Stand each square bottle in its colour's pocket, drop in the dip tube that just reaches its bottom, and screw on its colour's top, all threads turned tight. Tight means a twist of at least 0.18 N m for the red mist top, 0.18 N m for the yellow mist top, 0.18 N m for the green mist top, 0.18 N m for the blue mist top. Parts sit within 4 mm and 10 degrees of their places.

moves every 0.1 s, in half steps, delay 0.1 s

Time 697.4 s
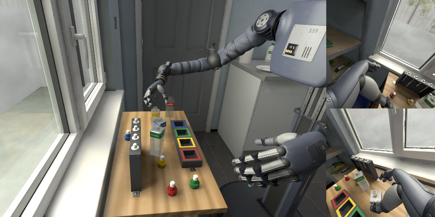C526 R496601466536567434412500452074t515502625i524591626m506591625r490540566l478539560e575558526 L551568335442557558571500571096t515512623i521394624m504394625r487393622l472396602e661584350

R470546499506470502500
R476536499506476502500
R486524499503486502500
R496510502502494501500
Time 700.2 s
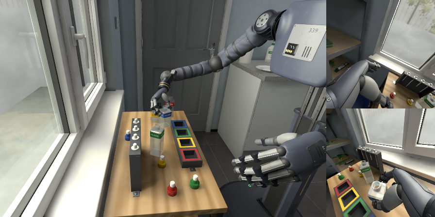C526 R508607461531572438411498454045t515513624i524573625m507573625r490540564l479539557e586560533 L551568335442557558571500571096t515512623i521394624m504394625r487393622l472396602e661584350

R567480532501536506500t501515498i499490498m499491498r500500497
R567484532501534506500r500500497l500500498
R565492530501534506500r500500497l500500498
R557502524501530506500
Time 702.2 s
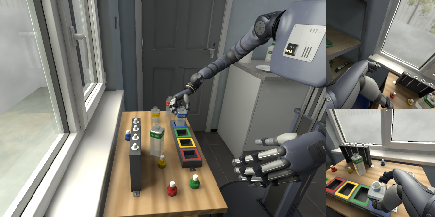C526 R527613469504577436401496488044t514513624i523572625m506572625r490542556l478542551e609551549 L552568334442557558571500571096t515512623i521394624m504394625r487393622l472396602e661584350

R491520508495500491500e475488503
R492524507495502494500
R495522506
R498516503
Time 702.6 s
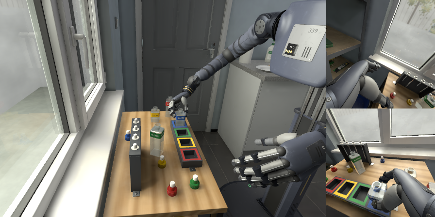C526 R525618471508574433401500489044t515513624i523572625m506572625r490542556l478542551e605551549 L551568335442557558571500571096t515512623i521394624m504394625r487393622l472396602e661584350

R500508500
hold
hold
Rt501508499i500496499m500496499
R500500500500502497500t499500500i500499500m500499500
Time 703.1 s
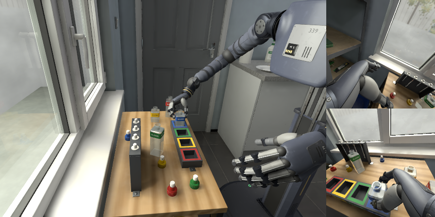C526 R525619471508574433401500489044t515512624i523572625m506572625r490542556l478542551e605551548 L551568335442557558571500571096t515512623i521394624m504394625r487393622l472396602e661584350

Rt500499500i500502500m500502500
Rt500498500i500503500m500503500
Rt500497500i500504500m500504500
R499498502t500493500i500510500m500510500r500499502l500499501
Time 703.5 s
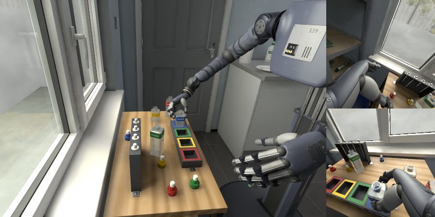C526 R525619471508574433401501490050t515510624i524574625m506575625r490542556l478542551e605551548 L551568335442557558571500571096t515512623i521394624m504394625r487393622l472396602e661584350

R498476516500498503500t500489500i500516500m500516500r500497503l501497503
R497452530t501494500i500514500r500499506l500498505
R495432542497500500500t501498500r500500504l500499503
R495420549494504498500t500501500m500503500r500500503l500500502
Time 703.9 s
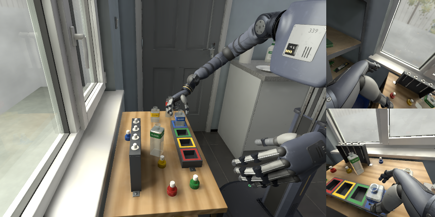C526 R524612475508574433401500489075t515501624i524591625m506590625r490540561l478539555e605542553 L551568335442557558571500571096t515512623i521394624m504394625r487393622l472396602e661584350

R492424559488508499500t500501500r500500502l501500502
R489440570483510499500r500500502
R486466586480512500500r500500502l501500502
R486488599479514501500r500500502l500500502
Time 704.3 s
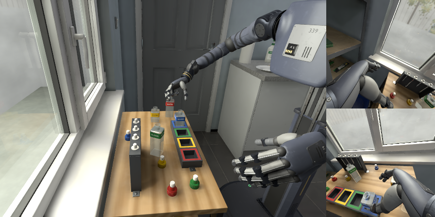C526 R522597489504567426400500495075t515502624i524592625m506592625r490540564l479539557e614538557 L551568334442557558571500571096t515512623i521394624m504394625r487393622l472396602e661584350

R487500604477514500500r500500502
R486508603477514500500l500500501
R485520595479514501500
R486534586479514501500e491544470
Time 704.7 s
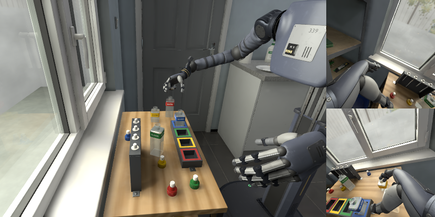C526 R519596512494554416400500506075t515502624i524592625m506592625r490540566l479539559e621552550 L551568335442557558571500571096t515512623i521394624m504394625r487393622l472396602e661584350

R491542564484510500500
R494542536490506500500
R498526516494504501500
R499508504
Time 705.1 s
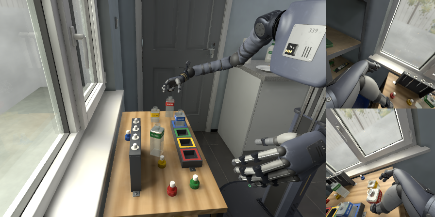C526 R517604524488544411401500513075t515502624i524592625m506592625r490540566l479539559e618558545 L551568335442557558571500571096t515512623i521394624m504394625r487393622l472396602e661584350

hold
hold
R497516485500496500500t500504500i500495500m500496500
R493532467500492500500t500505500i500494500m500495500
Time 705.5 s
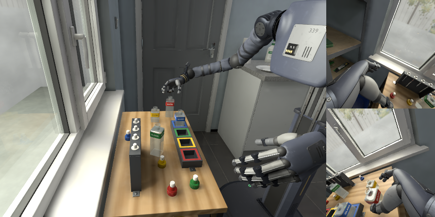C526 R517605523488544411401500513075t515502624i524592625m506592625r490540566l479539559e617559544 L551568335442557558571500571096t515512623i521394624m504394625r487393622l472396602e661584350

R490540454500492500500t500505500i500494500m500495500
R491542450501492498500t500505500i500494500m500495500
R494534455t500505500i500495500m500495500
R497524465500498500500t500504500i500495500m500495500
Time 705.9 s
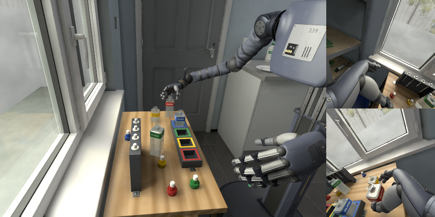C526 R515614513494544410400500507061t515508624i524583625m506585625r490540566l479539559e612564539 L551568334442557558571500571096t515512623i521394624m504394625r487393622l472396602e661584350

R499512482t500504500i500495500m500495500
Rt500504500i500495500m500495500
Rt500504500i500495500m500495500
Rt500504500i500495500m500495500
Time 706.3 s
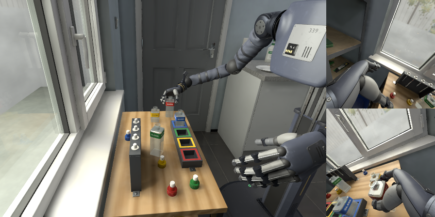C526 R514616510494543410400500506050t515513624i524577625m506579625r490540566l479539559e612566537 L551568335442557558571500571096t515512623i521394624m504394625r487393622l472396602e661584350

Rt500499500i500501500m500495500
Rt500501500i500499500m500499500
Rt500507499i500497499m500499499r500500499
Rt501514498i499494499m500496498r500500497l501501498
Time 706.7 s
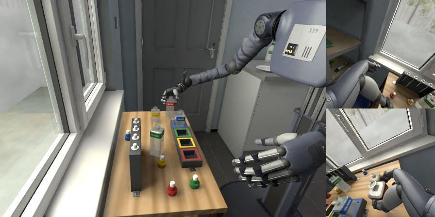C526 R514616510494543410400500506048t515513624i524576625m506576625r490540566l479539559e612566537 L551568335442557558571500571096t515512623i521394624m504394625r487393622l472396602e661584350

Rt501516498i499493499m500494498
R500494500r500500497l501500497
R501470496i499492499m500493499r500500497l500500498
R501440493502500501500r500500497l500500498e521470534
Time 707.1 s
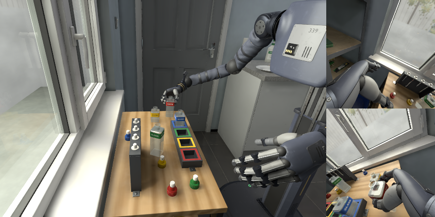C526 R514615510494543410400500507045t515516624i523575625m506576625r490540562l479539556e613564539 L551568335442557558571500571096t515512623i521394624m504394625r487393622l472396602e661584350

R504418482502498501500r500500497l500500498
R506404469502496501500
R510404457i500492499r500501497l500501498
R509410449500496503500e516448538
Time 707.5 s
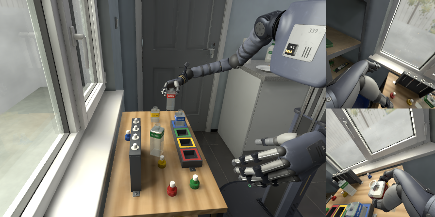C526 R515596505495545411400499505045t515515624i523575625m506575625r490540559l479540554e619554548 L551568335442557558571500571096t515512623i521394624m504394625r487393622l472396602e661584350

R512426433
R517444417502496501500r499501498l500501498
R518468405502494501500
R519486398500494503500
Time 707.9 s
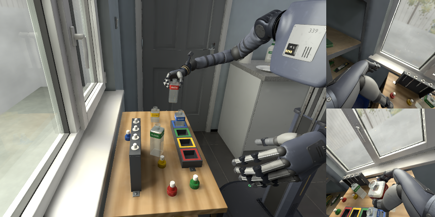C526 R519582489497546411400498502045t515515624i524575625m506575625r490542557l478541552e618545554 L551568335442557558571500571096t515512623i521394624m504394625r487393622l472396602e661584350

R518496395500496503500e459474511
R518498402502496501500
R514500430r500502500
R508500458500498500500
